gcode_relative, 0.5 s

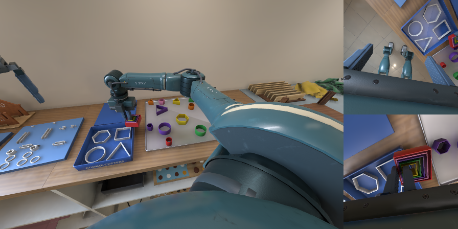R 552 -216 86, 0 0 -100, -75 -66 0, 11. L 512 57 323, 0 0 -100, 0 -100 0, 110. Base. Head -46 40. Camera 89 -61 480, 53 -55 -64, -72 -70 0

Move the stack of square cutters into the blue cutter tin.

T1 G91 G1 X14.3 Y65.1 Z1.7 A-0.2 B0.3 C13.9 S8.4
